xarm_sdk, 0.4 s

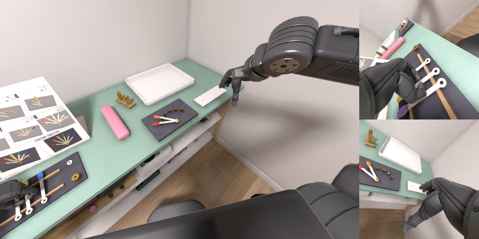R 421 -238 1074, 0 0 -100, 100 0 0, 81, tips 13 -10 103, 18 89 104, 3 90 105, -11 90 102, -24 88 86. L 275 492 836, 0 0 -100, -56 83 0, 1, tips 15 -28 91, 16 -47 92, 5 -37 54, -8 -34 49, -18 -33 44. Base. Camera 127 -13 1335, 63 -12 -77, -18 -98 0
right.set_servo_cartesian([420.5, -237.7, 1074.2, -179.9, 0.0, 90.0])
right.set_gripper_position(850)
right.move_thumb(12.6, -10.4, 103.3)
right.move_index(17.7, 89.0, 104.3)
right.move_middle(3.3, 89.6, 105.3)
right.move_ring(-10.5, 89.9, 102.2)
right.move_little(-23.7, 87.8, 85.8)
left.set_servo_cartesian([275.3, 492.5, 836.5, -179.9, 0.0, -146.0])
left.set_gripper_position(7)
left.move_thumb(14.9, -28.4, 90.7)
left.move_index(15.7, -46.6, 92.0)
left.move_middle(5.3, -36.6, 54.5)
left.move_ring(-8.4, -33.5, 49.0)
left.move_little(-17.8, -33.4, 44.1)
base.move(0.0, 0.0, 0.0)

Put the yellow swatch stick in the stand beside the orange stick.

right.set_servo_cartesian([420.5, -237.6, 1074.2, -179.9, -0.1, 90.0])
left.set_servo_cartesian([291.0, 461.8, 890.0, -179.9, 0.0, -145.5])
left.set_gripper_position(0)
left.move_thumb(15.7, -33.9, 88.3)
left.move_index(16.5, -41.7, 89.5)
left.move_middle(5.3, -37.6, 52.5)
left.move_ring(-8.4, -34.5, 48.0)
left.move_little(-17.5, -33.6, 43.6)
base.move(-0.1, 0.0, 0.0)
